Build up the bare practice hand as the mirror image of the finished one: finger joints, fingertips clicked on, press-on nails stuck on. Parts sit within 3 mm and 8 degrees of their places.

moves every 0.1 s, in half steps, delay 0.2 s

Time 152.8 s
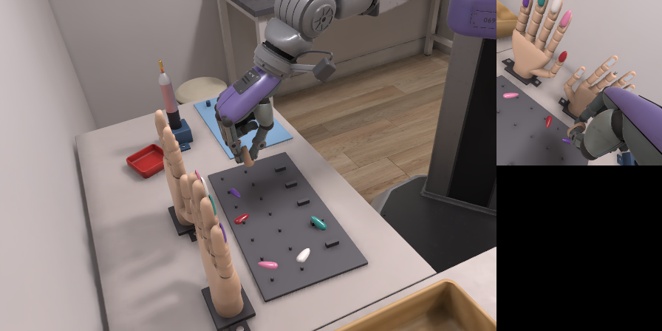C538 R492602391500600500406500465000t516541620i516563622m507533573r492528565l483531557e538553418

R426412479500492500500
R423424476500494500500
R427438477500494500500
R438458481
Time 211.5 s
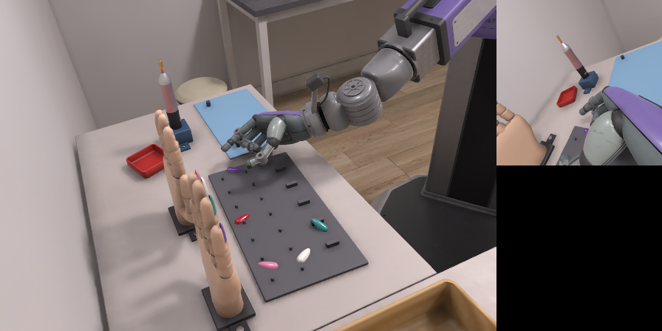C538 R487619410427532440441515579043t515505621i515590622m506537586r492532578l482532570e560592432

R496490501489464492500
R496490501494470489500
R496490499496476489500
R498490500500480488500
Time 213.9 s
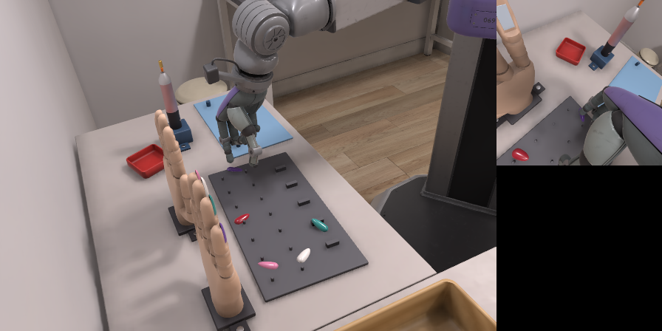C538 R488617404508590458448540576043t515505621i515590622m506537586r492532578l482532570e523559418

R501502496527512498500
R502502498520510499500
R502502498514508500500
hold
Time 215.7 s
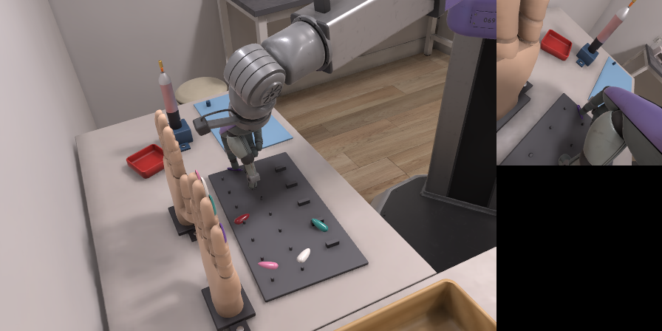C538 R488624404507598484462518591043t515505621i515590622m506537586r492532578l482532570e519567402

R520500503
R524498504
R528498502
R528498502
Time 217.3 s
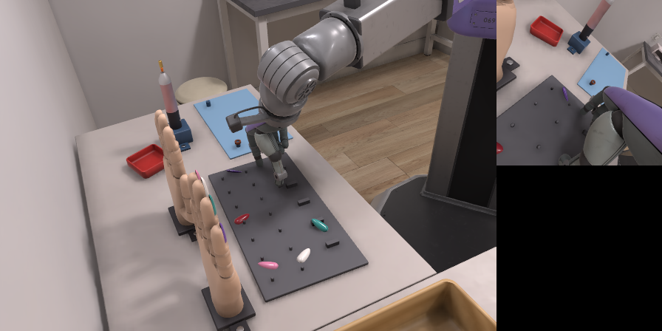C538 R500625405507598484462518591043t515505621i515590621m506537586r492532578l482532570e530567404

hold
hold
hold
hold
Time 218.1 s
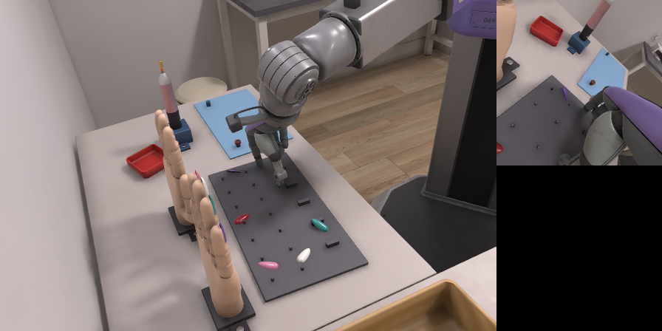C538 R500625405507598484462518591043t515505621i515590621m506537586r492532578l482532570e530567404

hold
hold
hold
hold
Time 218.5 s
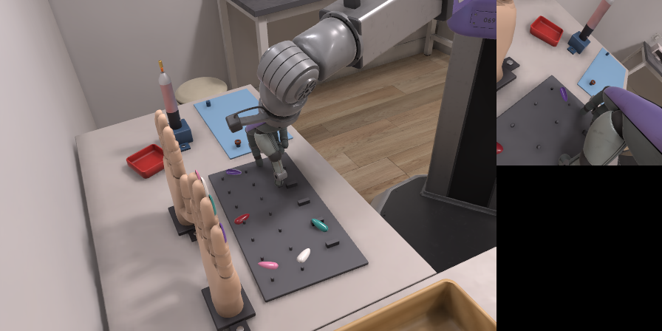C538 R500625404507598484462518591043t515505621i515590621m506537586r492532578l482532570e530567404

hold
hold
hold
hold
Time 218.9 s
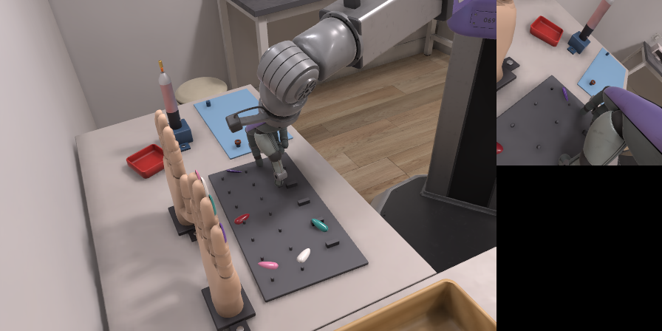C538 R500625405507598484462518591043t515505621i515590621m506537586r492532578l482532570e530567404

hold
hold
hold
hold
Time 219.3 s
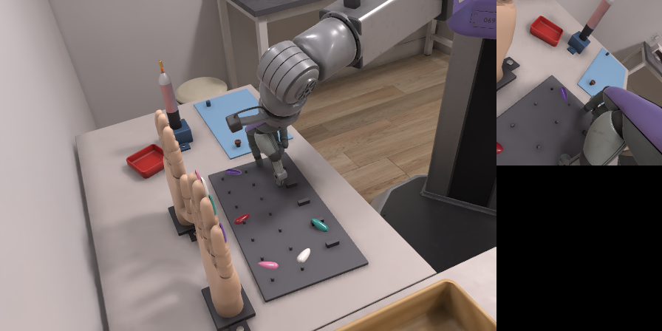C538 R500625405507598484462518591043t515505621i515590621m506537586r492532578l482532570e530567404

hold
hold
hold
hold
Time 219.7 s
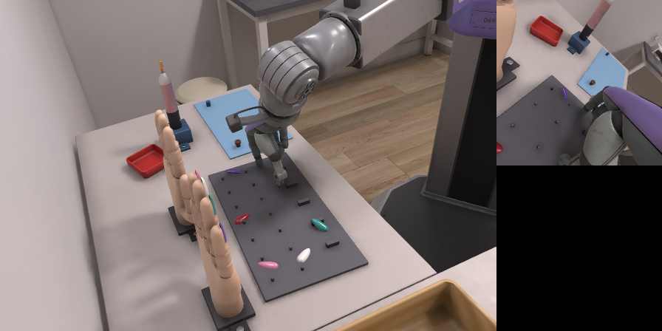C538 R500625405507598484462518591043t515505621i515590621m506537586r492532578l482532570e530567404

R500488502500498500500
R496476501500494500500
R484472500500484500500
R470474498500476500500
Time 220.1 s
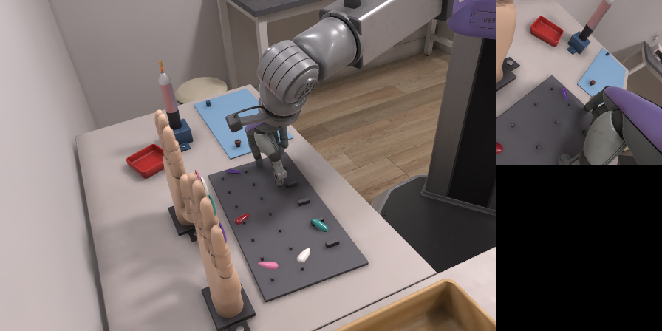C538 R499624405507598484461518590043t515505621i515590621m506537586r492532578l482532570e530567404

R462476496500472500500
R462482494500474500500
R470490496500478500500
R478496499500484502500
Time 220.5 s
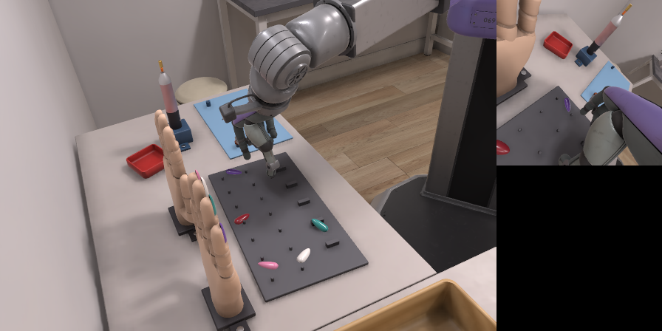C538 R494619404510598485449518584043t515505621i515590621m506537586r492532578l482532570e527562405

R490498500
hold
hold
hold
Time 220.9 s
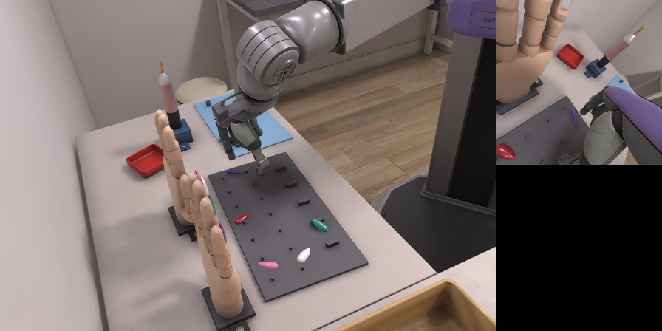C538 R489618403511598487439517577043t515505621i515590621m506537586r492532578l482532570e524561405

R500500502
hold
hold
hold
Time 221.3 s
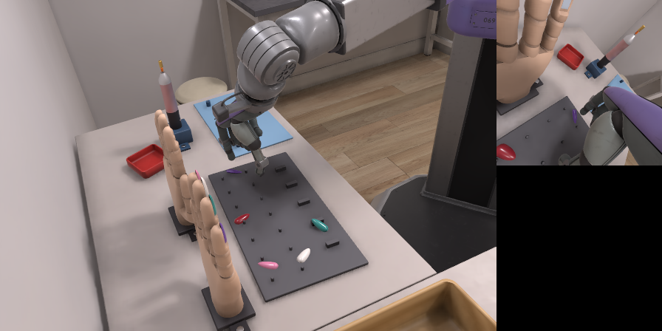C538 R489618403511598487439517577043t515505621i515590621m506537586r492532578l482532570e524562405

hold
hold
hold
hold
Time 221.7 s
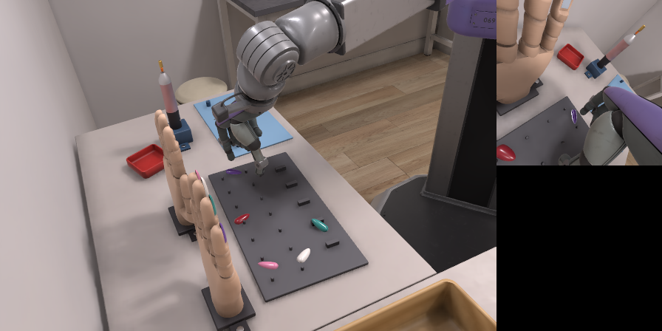C538 R489618403511598487439517578043t515505621i515590621m506537586r492532578l482532570e524562405

hold
R502508502
R502518502
R502524502
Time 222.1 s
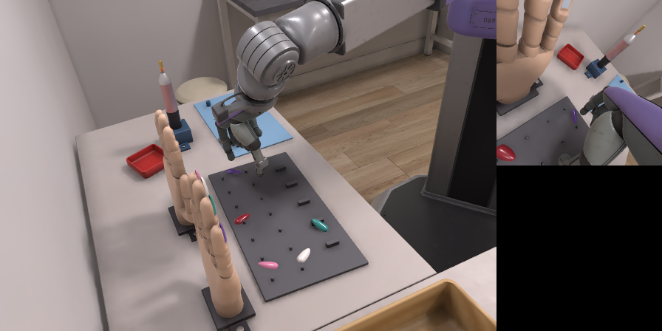C538 R489618403511598487439517578043t515505621i515590621m506537586r492532578l482532570e524562405

R502524502
R502518502
R500514502
R500508502
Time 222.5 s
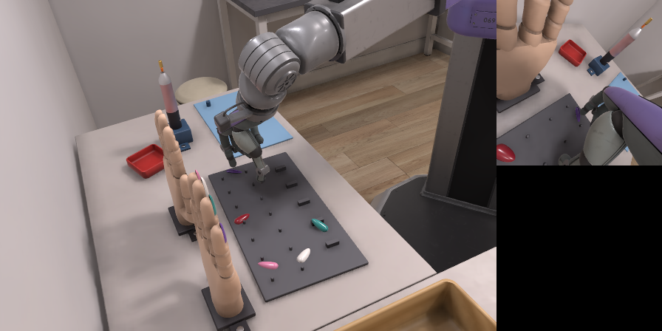C538 R490623404511598487439517578043t515505621i515590621m506537586r492532578l482532570e524566405

R502506502
R506502503
R510500503
R515500506i501500501
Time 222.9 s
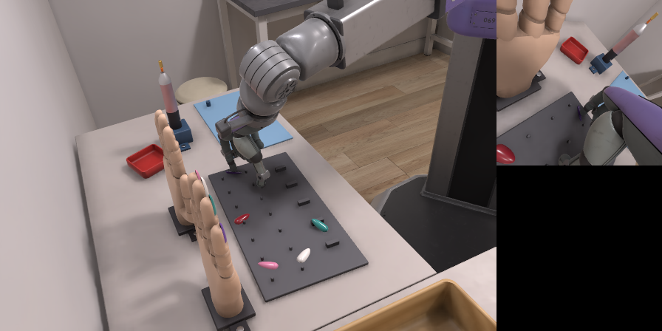C538 R490625404511598487439517578043t515505621i515590621m506537586r492532578l482532570e524568406

R517500509
R519500509i500499501
R519500509
R521500507
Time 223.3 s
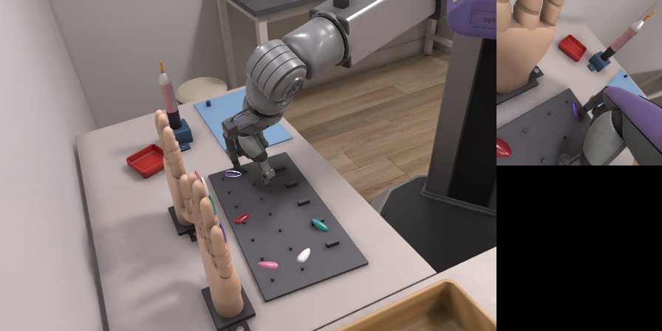C538 R492625405511599487439517577044t515505621i516591621m506537586r492532578l482532570e527568407

R521500507i499498500
R520500503
R520500501
R520500499
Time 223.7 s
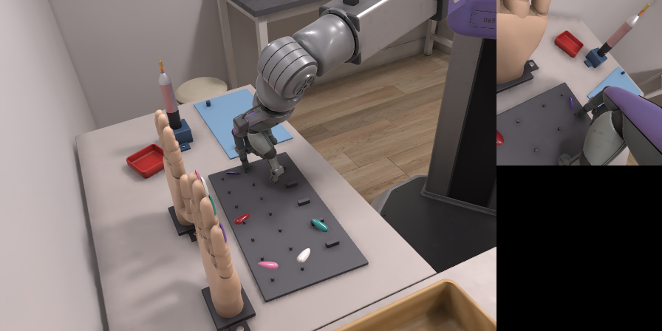C538 R496625406511599487439517577044t515505621i515590622m506537586r492532578l482532570e531568408

R523500497
R518500499
R512500500
R506500501i500499499
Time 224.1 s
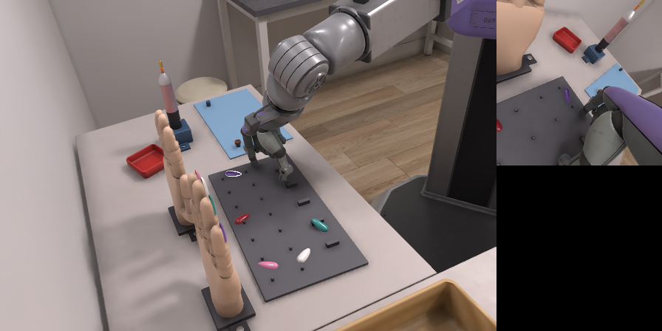C538 R500625406511599487439517578043t515505621i515590622m506537586r492532578l482532570e534567408

hold
R502500500
hold
Ri501499500
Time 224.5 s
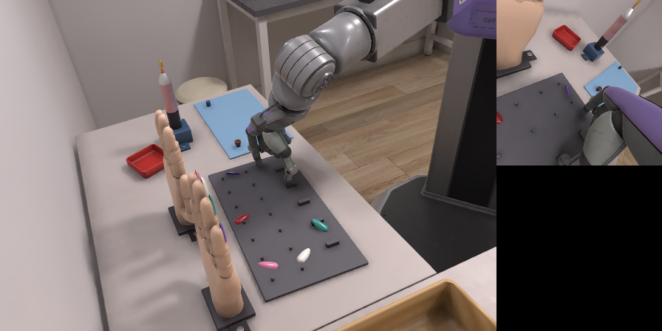C538 R502625406511599487439517578043t515505621i515590621m506537586r492532578l482532570e536567408

hold
Ri501500501
hold
hold
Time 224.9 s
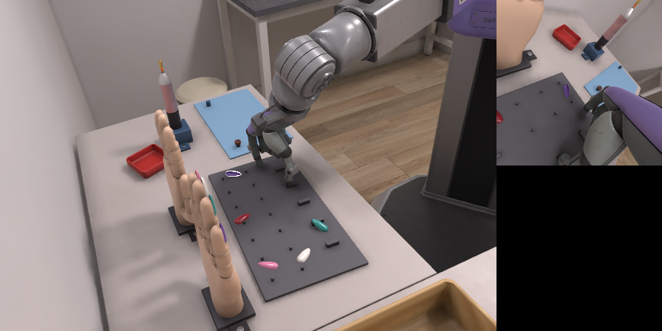C538 R502625406511599487439517578043t515505621i515589620m506537586r492532578l482532570e536567408

hold
Ri500501500
R500496502t500503496i500498495
R500488502500504502500t500507490i500494490
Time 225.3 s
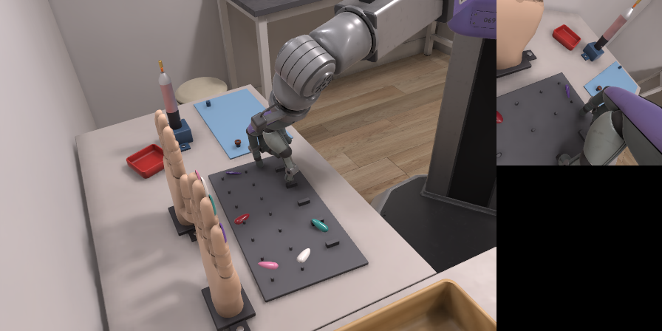C538 R502625406511599487439517578043t515505621i515589621m506537586r492532578l482532570e536567408

R499484504499512504500t501510487i501491485
R499488508501520506500t501511489i501490488
R499496510501528508500t501510493i501490493
R499500510500534510500t501510495i501490497
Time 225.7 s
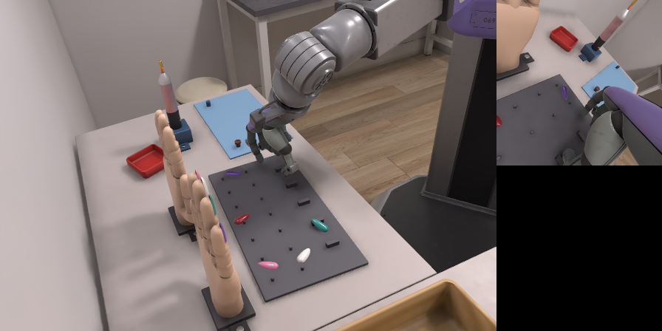C538 R502623406509599486442516580033t516512612i516583613m506537586r492532578l482532570e536566408

R499500510500538510500t501510498i501491499
R498500512502538510500t501511499
R496500512502538510500i501495500
R497502510500538512500i500495500
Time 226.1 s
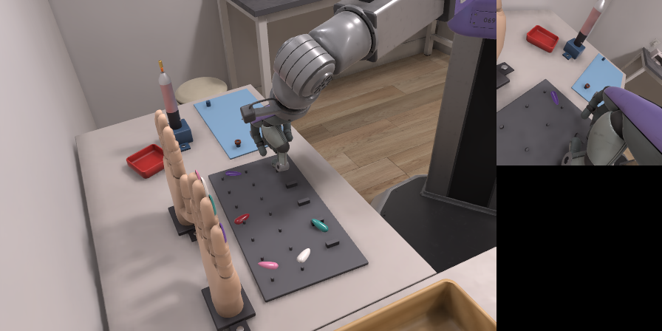C538 R501623408499599486460513591014t517525604i517571605m506537586r492532578l482532570e535567406

R499502510500538512500t500498499i501495499
R499502510502538510500t500498499
R497502510502538510500t500500499
R497504510500538510500t500500499i500498499m500499499r500499499l501500500
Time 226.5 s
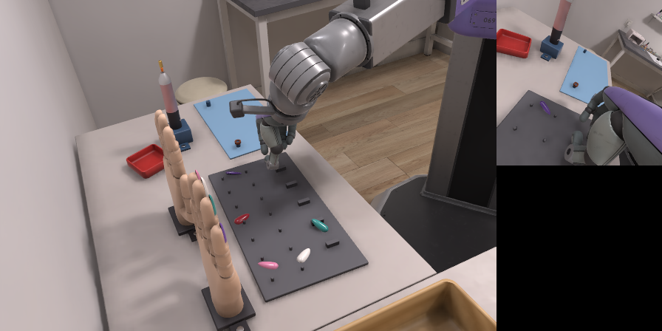C538 R500624410488599488485510598004t518532604i518565605m506537586r492532578l482532570e533568404

R497504510500536510500t500500501i499500500m500500501r499500500l500500501
R497502508500532510500t500500501i500499500m500500501
R499502506501526508500t500501501i500501501m500500501
R499502506501518506500
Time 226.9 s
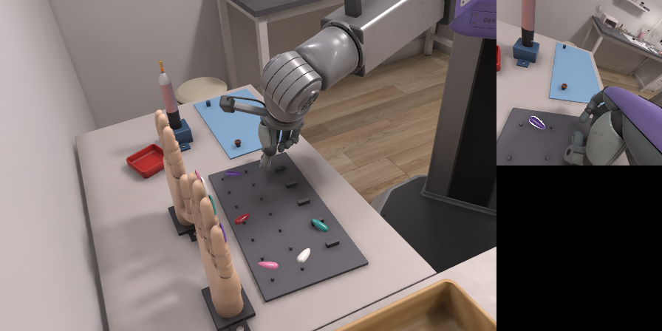C538 R499624412478597494511509599003t518531603i518563604m506536586r492531578l482532570e530570402

R499502504502510502500
R500500502
R500498500500502500500
hold
